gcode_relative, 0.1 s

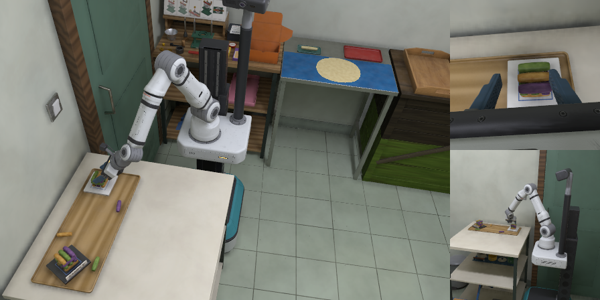R 477 -372 925, 2 -71 -70, -100 -2 -1, 68. Base. Camera 1472 268 2180, -70 -8 -71, -16 99 5

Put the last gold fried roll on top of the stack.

G91 G1 X12.7 Y-3.4 Z5.7 A0.4 B-0.8 C3.8 S68.1
